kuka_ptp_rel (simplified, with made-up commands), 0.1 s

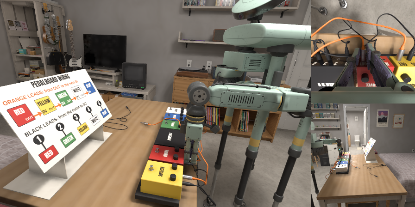R joints -112 96 85 121 -97 -91 5, 485 319 823, 0 0 -100, 26 97 0, 18. Torso joints 600. Base. Camera 673 851 1216, -9 -94 -33, -100 7 5

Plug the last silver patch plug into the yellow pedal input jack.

PTP_REL {A1 -0.01, A2 0.27, A3 -0.61, A4 -0.12, A5 -0.54, A6 -0.39, A7 0.05}
